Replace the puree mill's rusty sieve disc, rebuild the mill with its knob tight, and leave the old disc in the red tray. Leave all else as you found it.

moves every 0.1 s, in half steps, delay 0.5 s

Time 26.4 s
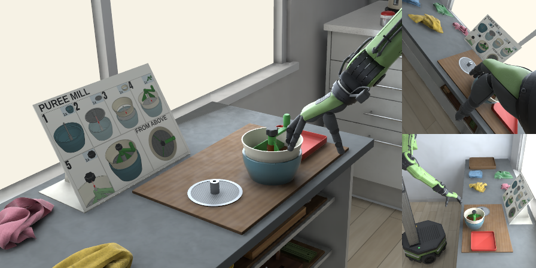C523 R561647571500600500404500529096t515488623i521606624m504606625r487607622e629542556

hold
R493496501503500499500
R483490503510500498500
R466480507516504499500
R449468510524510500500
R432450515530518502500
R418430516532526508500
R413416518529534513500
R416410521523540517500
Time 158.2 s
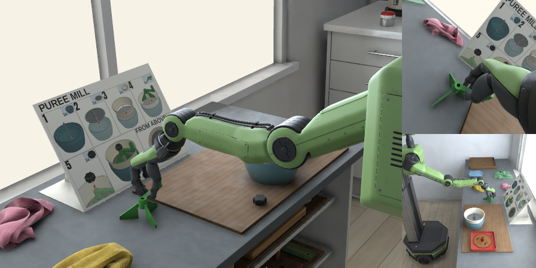C523 R458674575500600500414500552010t514532625i525556626m505558625r490540560e541622524

R585454536498524499500
R585456536498526499500
R585458536500528500500r500501499
R586462537500528500500
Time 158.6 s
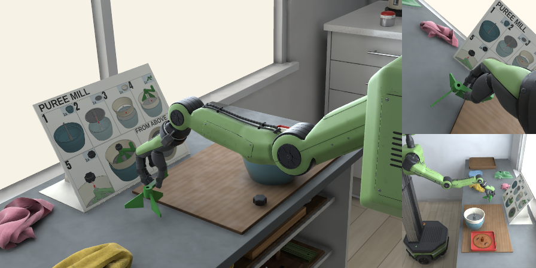C523 R465665578500600500417500556010t514532625i525556626m505557625r490541557e547628524

R588462538498530499500
R587462540498532499500
R588464538498534499500
R588466538501534498500
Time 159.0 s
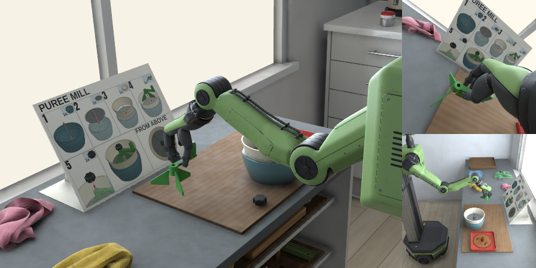C523 R486654587499600500431500573010t514532625i525556626m505557625r490542556e557634528

R588468538501534498500
R585470536501536498500
R581474535498536499500i495484493
R579476534499536497500
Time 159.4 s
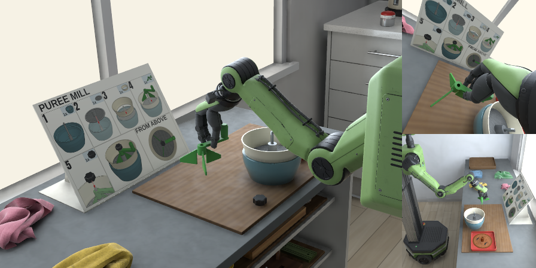C523 R503647594499600499448500585010t514532625i525556626m505557625r490543555e567636535

R579480534501536498500
R575484532501534498500
R570490530501532498500
R563500526501530498500
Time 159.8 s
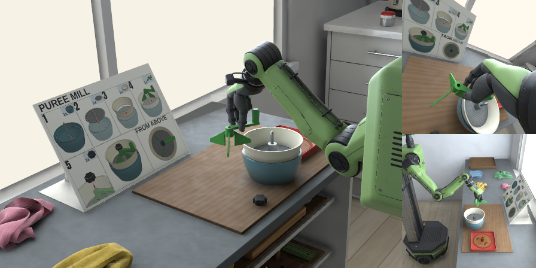C523 R524639603499600499476500597010t514532625i525556626m505557625r490543555e578634543

R547518517500524500500
R530532511500514500500
R515534505501506498500
R506530501
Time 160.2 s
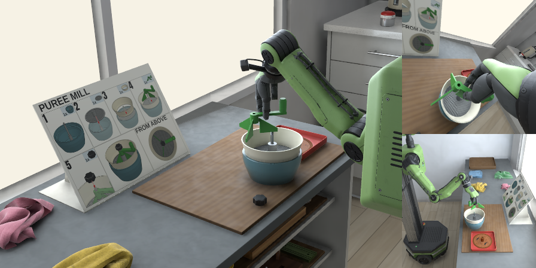C523 R538636609499600500499500600010t514532625i523556626m505557625r490543555e587631549

R500518500
hold
Rm501488494
hold
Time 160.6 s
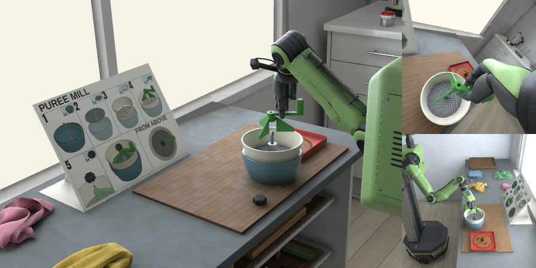C523 R547641613500600500514500599010t514532625i523556626m505557625r490543555e593632549

hold
R498504504499504502500
R498508505498506504500
R498514504
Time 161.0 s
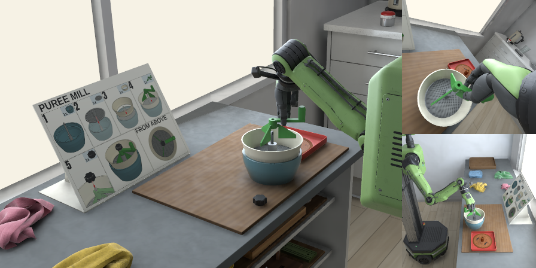C523 R547644613500600500514500599010t514532625i523556626m505557625r490543555e594633548

R499516502
R500516500
R500514500
hold
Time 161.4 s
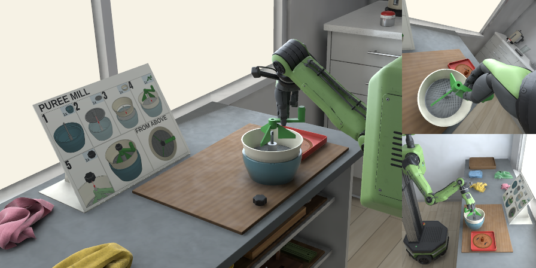C523 R547645613499600499517501599010t514532625i523556626m507557625r490543555e594633548

R498504499
hold
hold
hold
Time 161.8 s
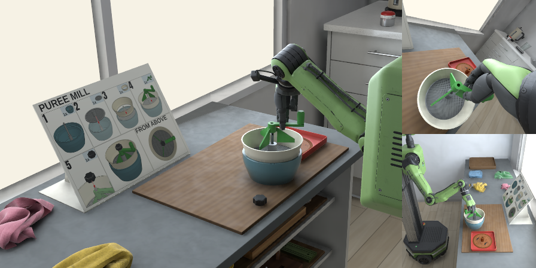C523 R547648614498600499517501599010t514532625i523556626m507557625r490543555e594634547

R500508500
R498518499500498500500
R498526499
R498528499500498500500
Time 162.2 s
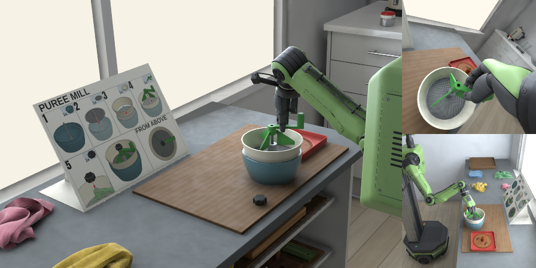C523 R547649614498600499517501599010t514532625i523556626m507557625r490543555e594634547

R498524499500498500500
R498518499500498500500
R499510497
hold
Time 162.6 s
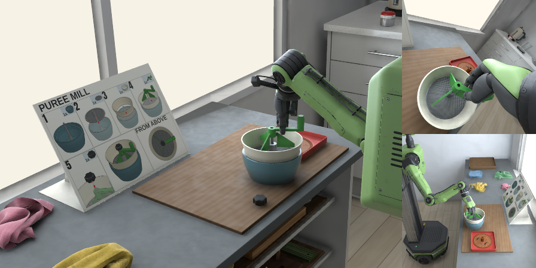C523 R547653614498600499516501599010t514532625i523556626m507557625r490543555e595635546

R498502499
hold
Rt504524492i498488496m499491496
R498500499t501508498i500496499m500497499
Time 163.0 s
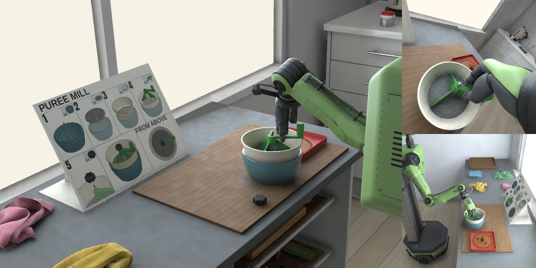C523 R547656613498600499515501599010t514532625i523556626m507557625r490543555e596637544

Rt500499500i500501500m500501500
R497500501t500498500i500502500m500502500
R497496501t500497500i499503500m500503500
R498488499t500496500i499504500m500504500
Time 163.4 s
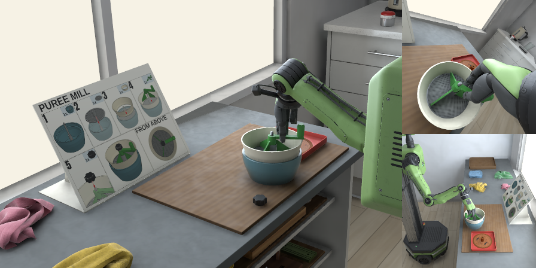C523 R547656613498600499515501599010t514532625i523557626m507557625r490543555e596637544

R498478499t501497499i500506499m500505499r500498505
R500464500500502500500t501500500m500504500r500499505
R500456500t501502500r500500506
R500462500500502500500i501501500r500499506
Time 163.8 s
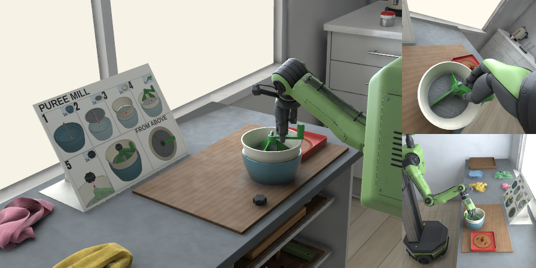C523 R546656613498600499515501599017t514529625i523560626m507561626r490543555e596637544

R501474498
R500484500r500499503
hold
Rr500500501
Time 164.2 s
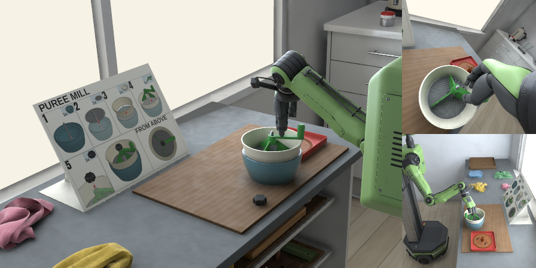C523 R546649613498600499516501599022t515527625i523565625m507565625r490542561e594634547

hold
hold
Rt500496501i500506502m499496497
Rt500484502i498519503m498485486
